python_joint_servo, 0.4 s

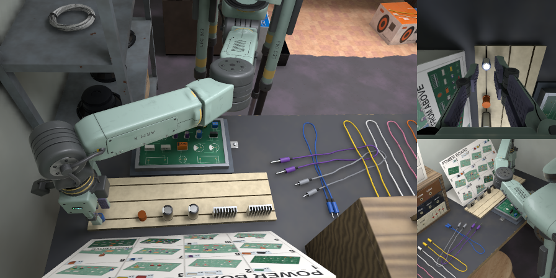R joints -6 105 93 54 76 97 28, 841 -237 61, 0 0 -100, -97 -25 0, 25. Torso joints 567. Base. Camera 1051 11 694, -59 -5 -81, -18 98 6
arm.servo_j([-0.111, 1.831, 1.616, 0.935, 1.334, 1.689, 0.483])
arm.gripper.move(0.025)
torso.move(0.567)
base.move(0.000, 0.000, 0.000)

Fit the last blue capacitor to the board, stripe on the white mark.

arm.servo_j([-0.119, 1.809, 1.626, 0.957, 1.344, 1.662, 0.472])
